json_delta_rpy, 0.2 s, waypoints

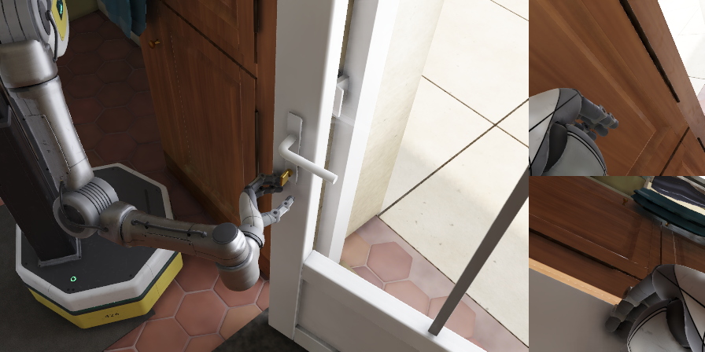R 526 -460 868, 91 37 -19, -36 93 10, 23, tips 15 31 134, 24 70 135, 6 72 135, -11 71 131. L 336 -38 1330, 0 0 -100, -100 0 0, 104, tips 9 10 133, 25 -112 135, 6 -113 135, -11 -113 131. Camera 295 -1154 1873, 16 59 -79, 97 -26 1

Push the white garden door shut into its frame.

{"right": {"position": {"x": 31.4, "y": 26.0, "z": -0.1}, "rotation": {"roll": -0.9, "pitch": -1.0, "yaw": 1.0}, "grip": 0.24, "thumb": {"thumb_x": -0.2, "thumb_y": -0.1, "thumb_z": 0.0}, "index": {"index_x": -0.1, "index_y": -0.1, "index_z": 0.0}, "middle": {"middle_x": 1.0, "middle_y": 1.0, "middle_z": 1.0}, "ring": {"ring_x": 0.0, "ring_y": 0.2, "ring_z": 0.1}}, "left": {"position": {"x": 0.2, "y": 0.2, "z": 0.0}, "rotation": {"roll": -0.1, "pitch": 0.0, "yaw": 0.0}}}
